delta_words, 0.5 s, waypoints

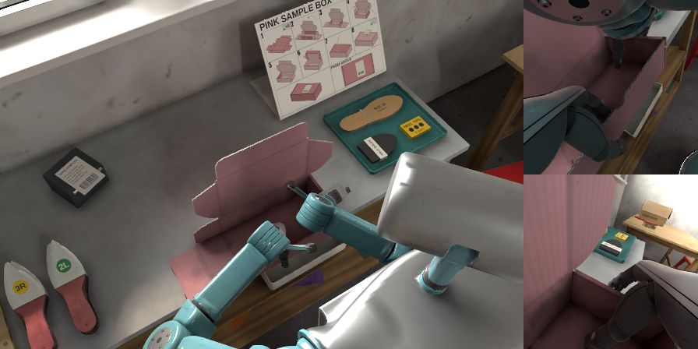R 158 1110 678, -21 91 35, 84 -1 54, 84, tips 16 -3 124, 21 95 127, 5 97 126. L 53 1116 520, 20 96 -19, 13 -22 -97, 35, tips 15 -24 124, 21 -68 125, 4 -78 125. Base. Camera 1931, 0 82 57, 100 0 0

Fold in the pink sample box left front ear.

R right 6 up 31 near 8 ccw 6 open 1t500500500i500505498m500500500 L left 6 up 11 near 8 tipaway 1 ccw 1 tipright 1 open 15t500509501i500489500m500499500 B500500500
